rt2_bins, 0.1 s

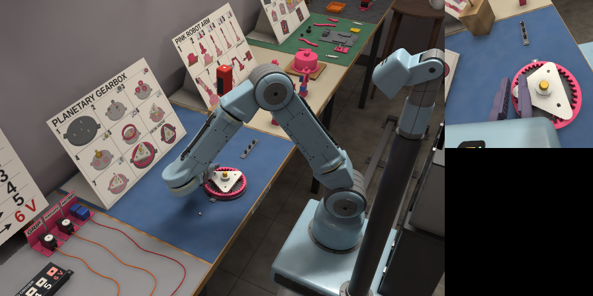R 431 106 65, 2 -89 -46, -100 -1 -1, 15. Base. Camera -79 922 900, 40 -67 -62, -87 -50 -1

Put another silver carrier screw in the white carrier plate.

0 131 113 132 149 129 129 203 128 128 128
